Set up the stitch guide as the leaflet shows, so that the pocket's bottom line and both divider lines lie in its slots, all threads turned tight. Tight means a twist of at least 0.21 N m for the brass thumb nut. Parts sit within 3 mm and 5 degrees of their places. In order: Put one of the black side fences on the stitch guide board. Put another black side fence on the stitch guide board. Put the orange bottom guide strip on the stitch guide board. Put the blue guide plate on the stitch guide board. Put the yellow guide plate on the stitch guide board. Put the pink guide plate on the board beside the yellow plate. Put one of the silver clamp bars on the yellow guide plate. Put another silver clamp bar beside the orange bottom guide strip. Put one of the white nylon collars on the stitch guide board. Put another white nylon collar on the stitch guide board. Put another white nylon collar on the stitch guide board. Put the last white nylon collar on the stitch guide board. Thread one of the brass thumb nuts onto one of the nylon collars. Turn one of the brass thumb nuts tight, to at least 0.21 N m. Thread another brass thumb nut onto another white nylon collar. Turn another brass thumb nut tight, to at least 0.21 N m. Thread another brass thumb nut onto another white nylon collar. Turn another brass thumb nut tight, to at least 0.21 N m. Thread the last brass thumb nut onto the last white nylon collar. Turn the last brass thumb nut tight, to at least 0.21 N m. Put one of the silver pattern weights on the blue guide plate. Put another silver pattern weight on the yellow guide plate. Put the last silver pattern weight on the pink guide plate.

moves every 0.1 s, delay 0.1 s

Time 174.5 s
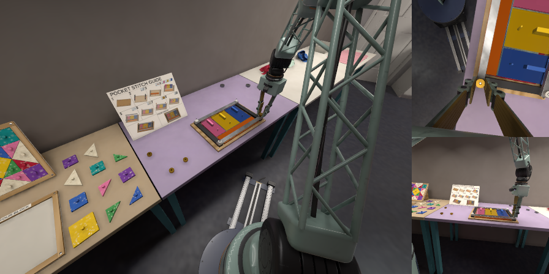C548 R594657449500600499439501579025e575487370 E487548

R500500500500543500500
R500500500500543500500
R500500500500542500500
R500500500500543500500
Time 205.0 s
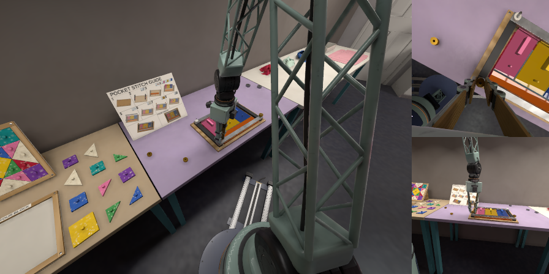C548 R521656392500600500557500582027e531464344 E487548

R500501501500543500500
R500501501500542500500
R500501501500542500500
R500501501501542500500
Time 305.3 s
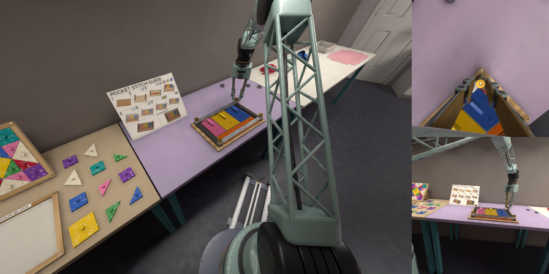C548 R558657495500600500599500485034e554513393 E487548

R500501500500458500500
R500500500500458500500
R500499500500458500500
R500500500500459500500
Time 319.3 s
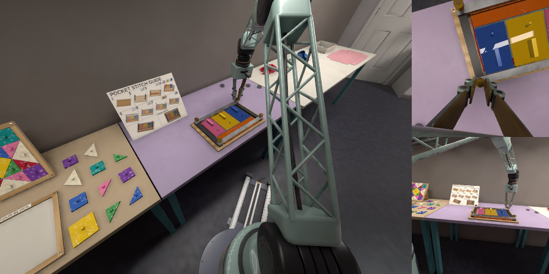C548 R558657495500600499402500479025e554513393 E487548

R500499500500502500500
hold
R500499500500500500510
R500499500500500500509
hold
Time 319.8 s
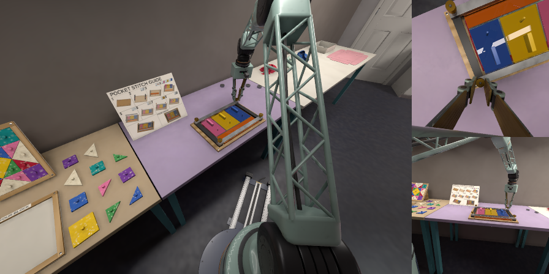C548 R558657495500600499401500484025e554513393 E487548

hold
hold
R500501500500494500500
R500501500500485500500
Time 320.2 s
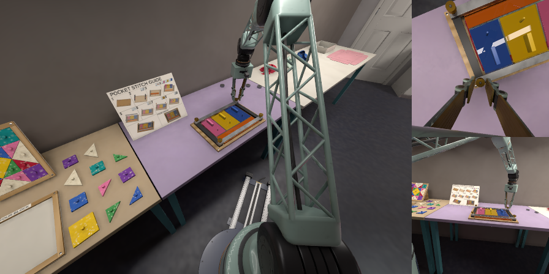C548 R558657495500600499401500484034e554513393 E487548

R500501500500474500500
R500500500500465500500
R500500500500459500500
R500500500500458500500
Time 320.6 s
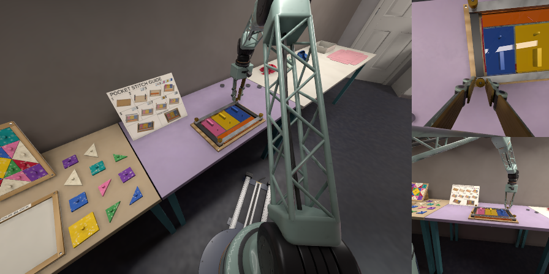C548 R558657495500600500413500451034e554513393 E487548

R500500500500458500500
R500500500500458500500
R500500500500458500500
R500500500500459500500
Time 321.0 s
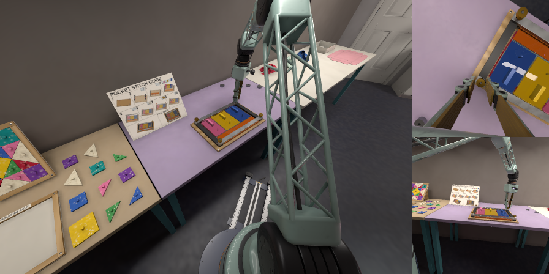C548 R558657495500600500457500410034e554513393 E487548

R500500500500459500500
R500500500500458500500
R500500500500458500500
R500500500499459500500
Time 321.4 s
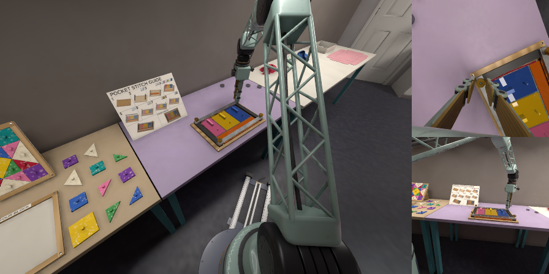C548 R558657495501600500517500401034e554513393 E487548

R500500500499458500500
R500501500500458500500
R500500500500458501500
R500499500500459500500
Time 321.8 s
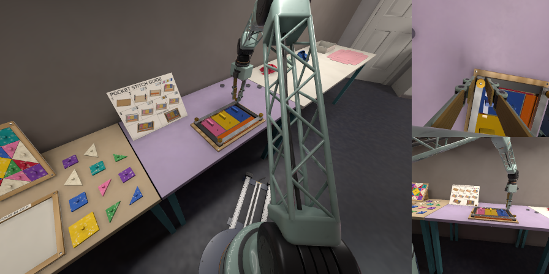C548 R558657495500600500570500429034e554513393 E487548

R500500500500459500500
R500500500500458500500
R501500500500458500500
R500500500500459500500
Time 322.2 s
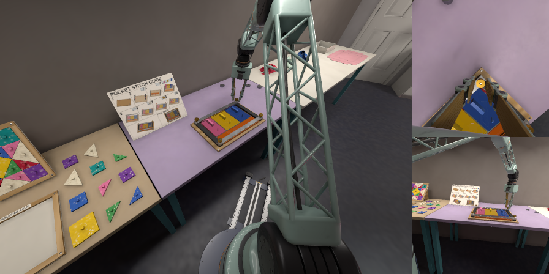C548 R558657495500600500598500482034e554513393 E487548

R500500500500459500500
R500501500500458500500
R500500500500458500500
R500499500500458500500
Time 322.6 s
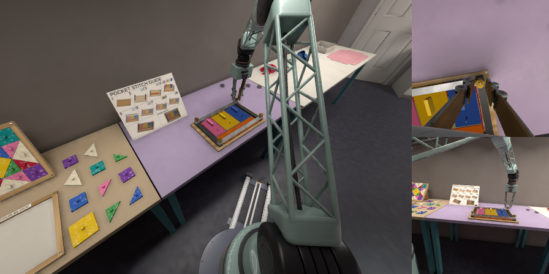C548 R558657495500600500591500542034e554513393 E487548

R500500500499458500500
R500501500499459500500
R500500500500459500500
R500499500500458500500
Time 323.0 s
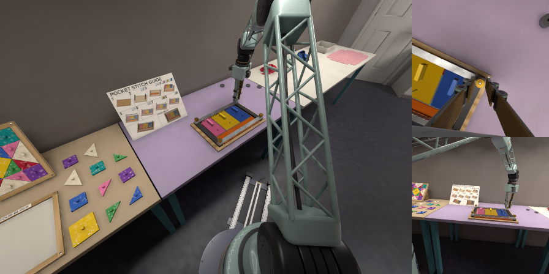C548 R558657495500600499550501587034e554514393 E487548

R500499500500458500500
R500501500500459500500
R500500500500459501500
R500500500500458501500
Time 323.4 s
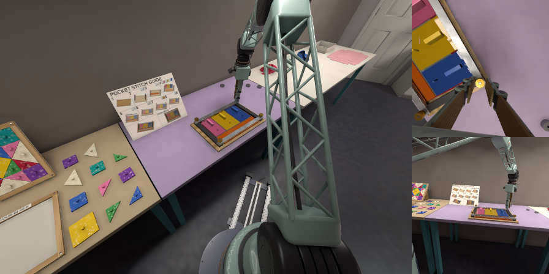C548 R558657495500600499492501600034e554513393 E487548

R500500500500458500500
R500500500500459500500
R500500500500459500485
R500500500500472500500
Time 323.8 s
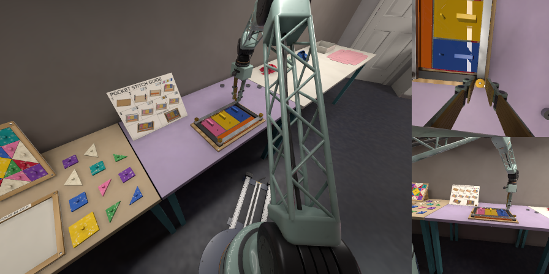C548 R558657495500600499436501577034e554513393 E487548

R500500500500488500500
hold
R500499500500502500500
R500499500500515500500
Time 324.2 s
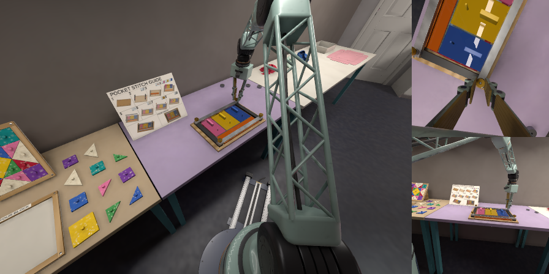C548 R558657495500600499418501557025e554513393 E487548

R499499500500530500490
R499499500500539500500
R499499501500541500500
R500499501500542500500
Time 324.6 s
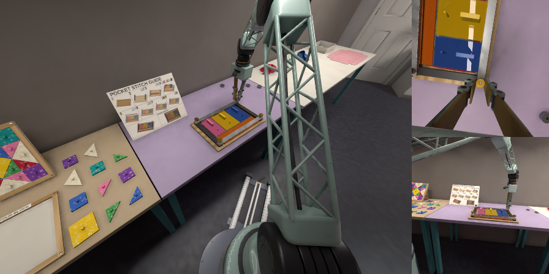C548 R558657495500600499444501583025e554513393 E487548

R499499501501542500500
R499499501501541500500
R499499501500541500500
R499499501500542500500
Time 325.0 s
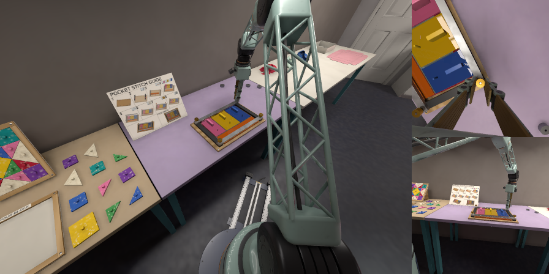C548 R558658494500600499501501600025e555513393 E487548

R499499501500542499500
R499499501500541499500
R499499501501541500500
R499499501501541500500
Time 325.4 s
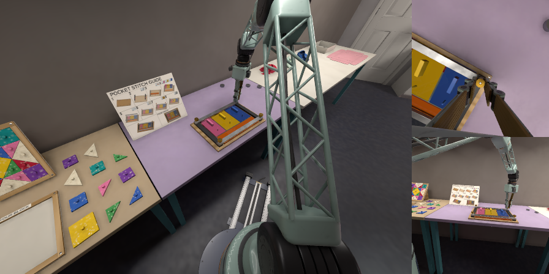C548 R558658494500600499557501582025e554514393 E487548

R499499501501542500500
R499499502501542500500
R500499502501541500500
R500499502501541499500
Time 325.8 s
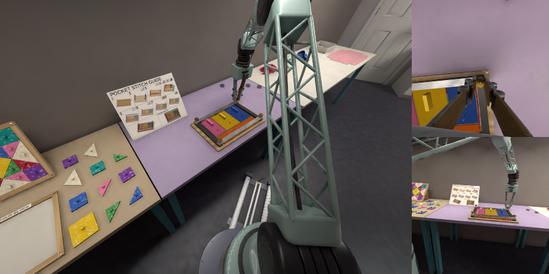C548 R558658494500600499594501534025e555513393 E487548

R500499502500542499500
R499499502500542499500
R500499502501542499500
R500499502501541499500
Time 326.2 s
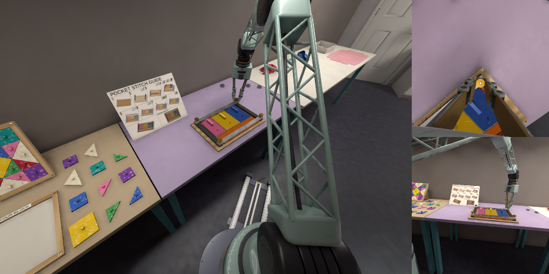C548 R558658494500600499597500475025e554514393 E487548

R500499502501541499500
R500499502500542500500
R500499502500542500500
R500499501500541499500
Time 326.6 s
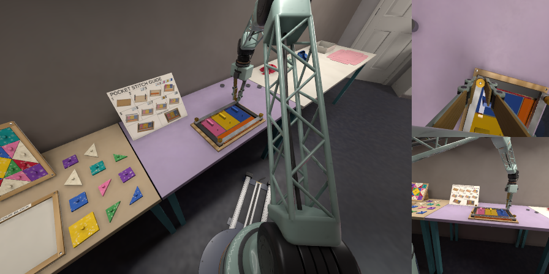C548 R558658494500600499566500425025e555513393 E487548

R500499501500541499500
R500498501500542499500
R500498501500542500500
R500498501500541500500
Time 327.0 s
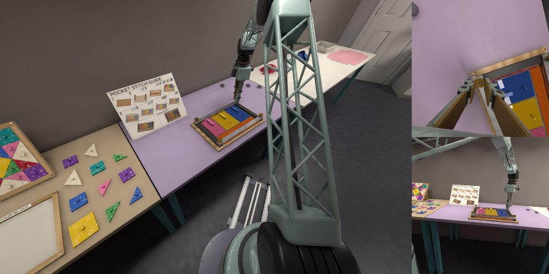C548 R558658494500600499511499401025e554513393 E487548

R501498501500541499500
R501498501500541499500
R500498501500542500500
R500498501501542500500
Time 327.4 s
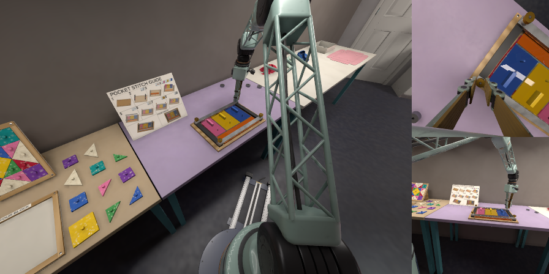C548 R558658494500600499453499412025e554513393 E487548

R500498501501541499500
R500498501500541499500
R500498500500541499500
R500498500501533499500
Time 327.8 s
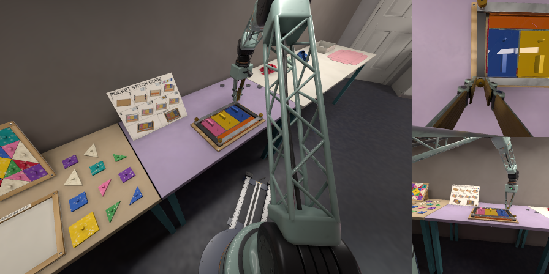C548 R558658495500600499411500455025e554514393 E487548

R500498500501518500500
hold
hold
R500498500500500500510
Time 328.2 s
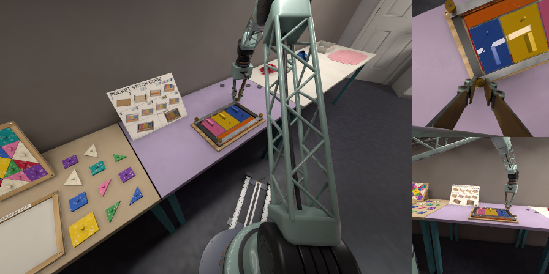C548 R558658495500600500401500484025e554513393 E487548

R500498500500500500509
hold
hold
R500500500500499500500
R500502500500493500500
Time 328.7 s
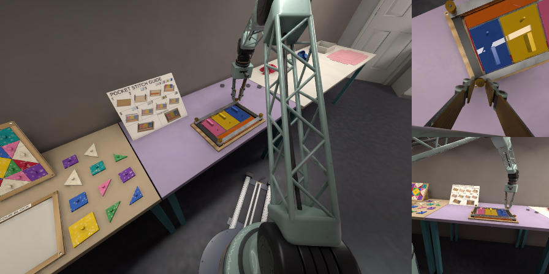C548 R558657495500600500401500484034e554513393 E487548

R500501500500485500500
R500500500500473500500
R500500500500464500500
R500501500500459500500
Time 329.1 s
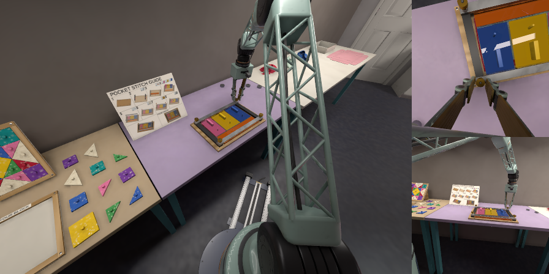C548 R558657495500600500407500463034e554513393 E487548

R500500500500458500500
R500500500500458500500
R500500500500459500500
R500500500500459500500
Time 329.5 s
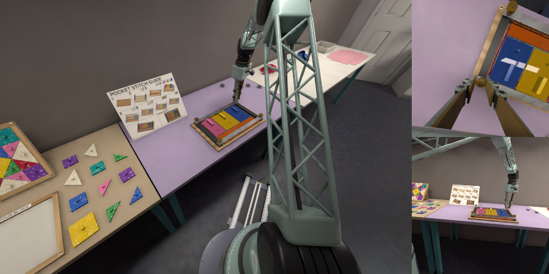C548 R558657495500600500445500417034e554513393 E487548

R500500499500459500500
R500500499500458500500
R500500500500458500500
R500500500499458500500
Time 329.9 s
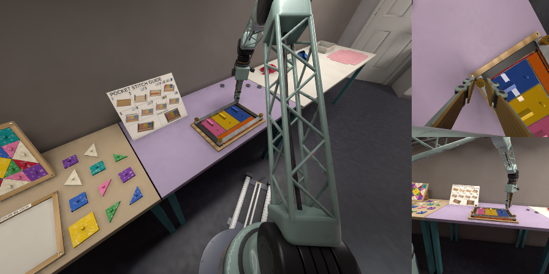C548 R558657495500600500502500400034e554513393 E487548

R500500500499459500500
R500501500500459500500
R500500500500459500500
R500499500500458500500
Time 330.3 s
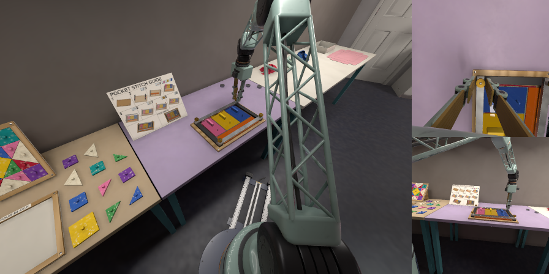C548 R558658495500600500559500419034e554513393 E487548

R500500501500458500500
R500500500500458500500
R500500500500459500500
R500500500500459500500
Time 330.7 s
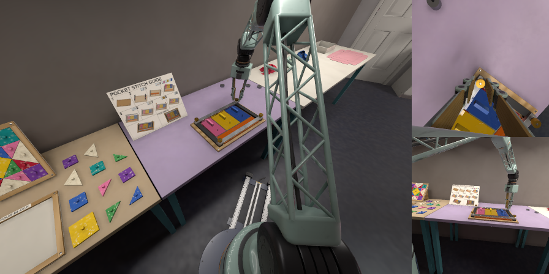C548 R558658495500600500595500468034e554513393 E487548

R500500500500459500500
R500500500500458500500
R500500500500458500500
R500500500500459500500
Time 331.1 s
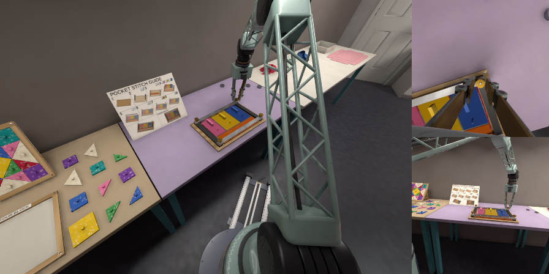C548 R558657495500600500596500528034e554513393 E487548

R500500500499459500500
R500500500499459500500
R500500500500459500500
R500500500500459500500
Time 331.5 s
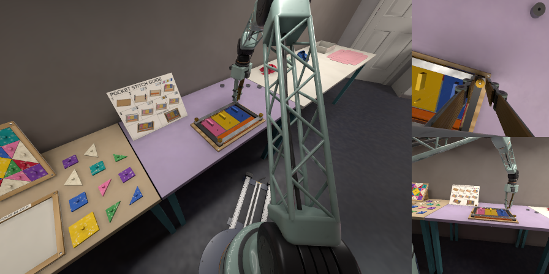C548 R558658495500600499563500578034e554514393 E487548

R500499500500458500500
R500501500500458501500
R500500500500460501485
R500500500500474500500
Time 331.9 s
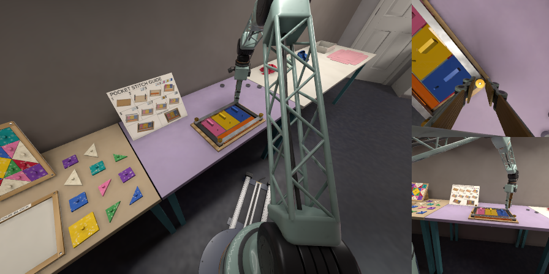C548 R558658495500600499507501600034e554513393 E487548

R500500500500490500500
hold
hold
hold
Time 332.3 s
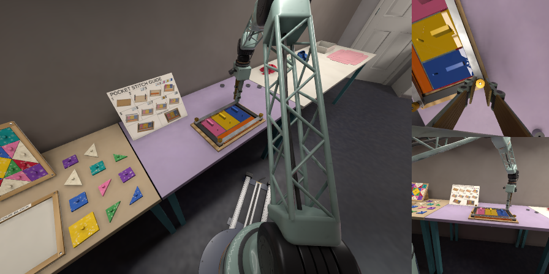C548 R558658494500600499483501599025e554513393 E487548

R500499501500502500500
R500499501500516500490
R500499501500533500500
R501499501500542499500
R501499501500543499500
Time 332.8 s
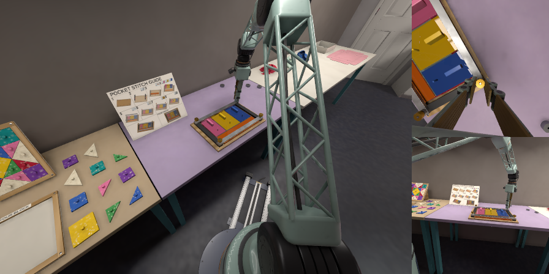C548 R558658494500600499506501600025e554513393 E487548

R500499501500544499500
R500499501501544500500
R500499501501543500500
R501499501500542499500
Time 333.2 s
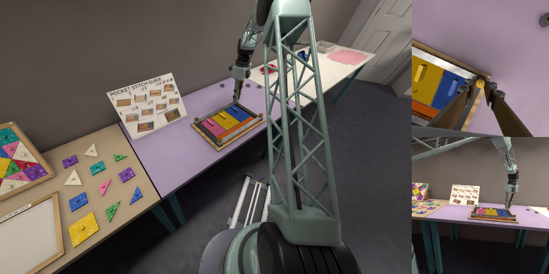C548 R558658495500600499564501577025e554513393 E487548

R500499500500542499500
R500499500500542499500
R500499500501541500500
R500499500501541500500
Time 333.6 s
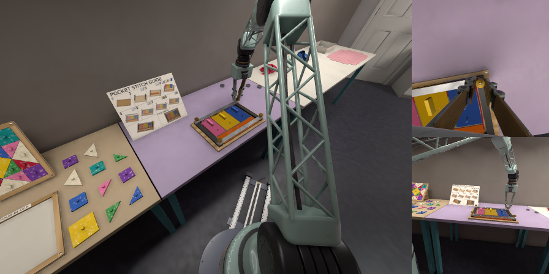C548 R558658495500600499597500526025e554514393 E487548

R500499500500541500500
R500499500500541500500
R500499500500541500500
R500499500500541500500
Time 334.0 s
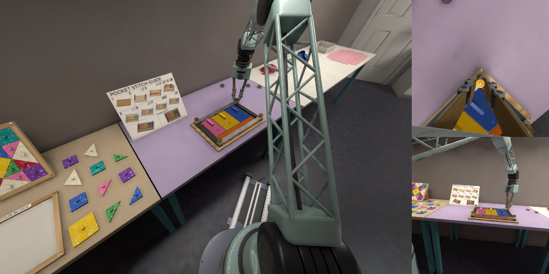C548 R558658495500600500594500467025e554513393 E487548

R500499500500541500500
R499499500500541500500
R499499501500541500500
R499499501500541500500
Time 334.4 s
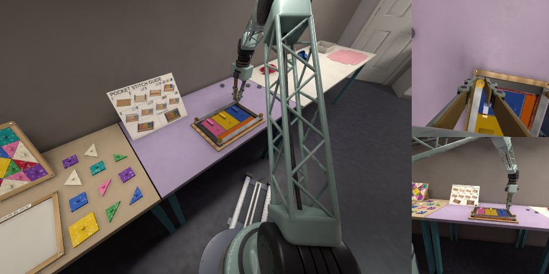C548 R558658495500600500559500419025e555513393 E487548

R499499501500541500500
R499499501500541500500
R499499501500541500500
R499499501500542500500
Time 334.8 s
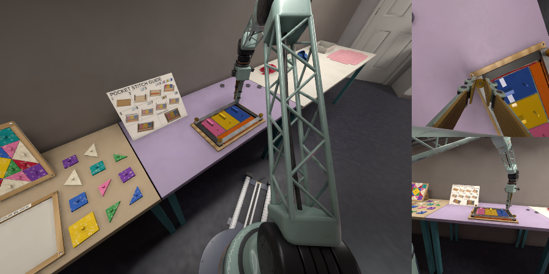C548 R558658494500600500504500400025e554513393 E487548

R499499501500538500500
R499499501500523500500
R500499501501508500490
R500499501501502500490
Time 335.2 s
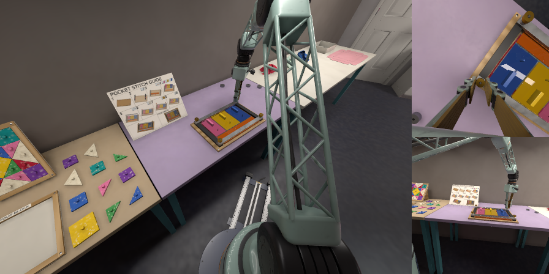C548 R558658495500600499457499410027e554514393 E487548

R501499501501501500490
hold
hold
R500499501500500500510
hold
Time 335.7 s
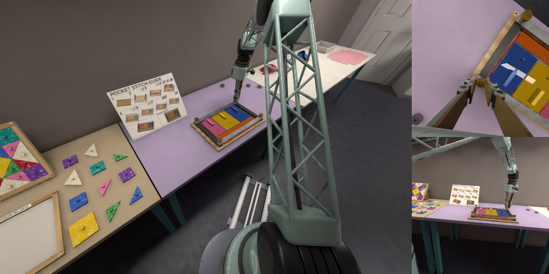C548 R558658495500600500456500410026e554513393 E487548

hold
hold
hold
hold
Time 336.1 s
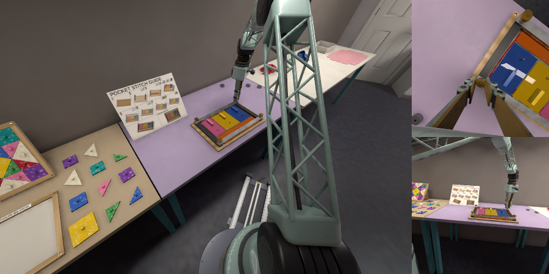C548 R558658495500600500456500410031e554513393 E487548

R500497499
R500488499
R500477500
R500473500
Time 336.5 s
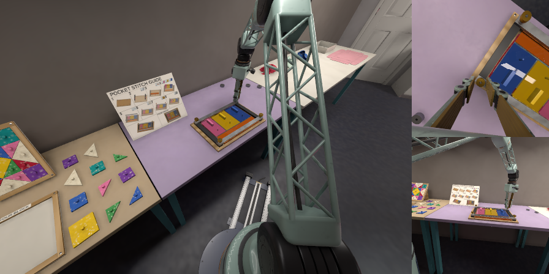C548 R558655495500600500456500410037e554512392 E487548

R500477500
R500487500
R500496500
hold
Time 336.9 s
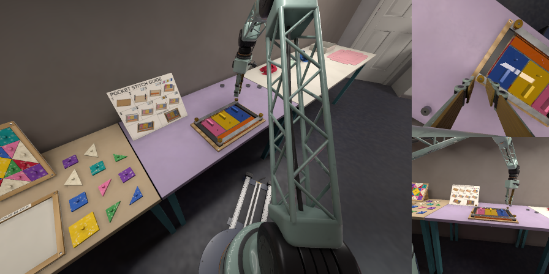C548 R558646495500600500456500410037e554508390 E487548

hold
B502499500
B507495500
B516487500
